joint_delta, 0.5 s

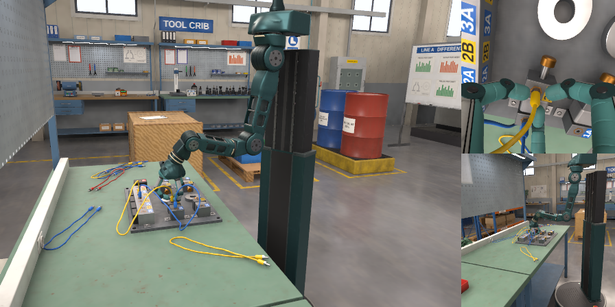R joints 21 5 99 -16 -68 -155, 438 -163 912, 0 1 -100, -72 70 0, 24, tips 0 -21 136, 17 10 136, -18 10 137. Torso joints 815. Base. Camera 1268 820 1414, -74 -63 -24, -65 76 2

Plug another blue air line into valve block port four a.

R491550646482301480500t500499499i500500500m500500500 B500500500
